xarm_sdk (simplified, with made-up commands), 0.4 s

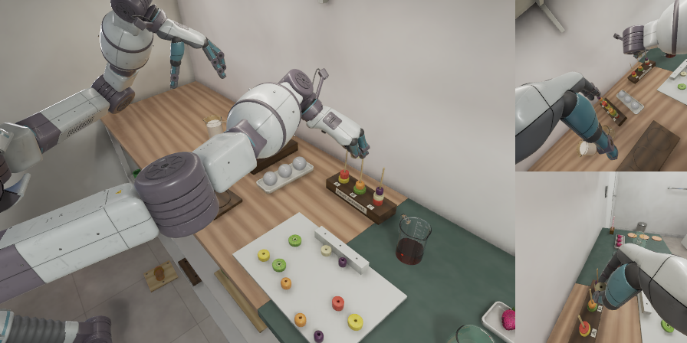R 1043 -17 201, 46 12 -88, 24 -97 -1, 10, tips 23 36 153, 23 78 155, 9 56 78. L 689 274 398, 0 0 -100, -100 0 0, 119, tips 21 14 152, 30 -130 154, 6 -130 154. Base. Camera 584 -700 756, 19 78 -60, 94 -32 -11
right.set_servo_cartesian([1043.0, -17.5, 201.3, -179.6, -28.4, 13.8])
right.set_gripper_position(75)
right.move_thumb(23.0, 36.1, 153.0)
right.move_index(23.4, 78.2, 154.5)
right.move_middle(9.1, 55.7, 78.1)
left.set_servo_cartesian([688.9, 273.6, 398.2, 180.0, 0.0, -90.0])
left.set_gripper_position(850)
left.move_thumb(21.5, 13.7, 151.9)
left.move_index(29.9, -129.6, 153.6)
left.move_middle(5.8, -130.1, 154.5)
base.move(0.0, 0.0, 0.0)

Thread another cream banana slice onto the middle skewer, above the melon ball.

right.set_servo_cartesian([1072.0, -11.6, 190.7, -180.0, -28.2, 13.9])
right.set_gripper_position(0)
right.move_thumb(24.0, 52.2, 148.5)
right.move_index(25.9, 62.7, 150.0)
right.move_middle(9.1, 55.8, 78.0)
left.set_servo_cartesian([689.0, 273.7, 398.1, 180.0, 0.0, -90.0])
base.move(0.1, 0.0, 0.0)
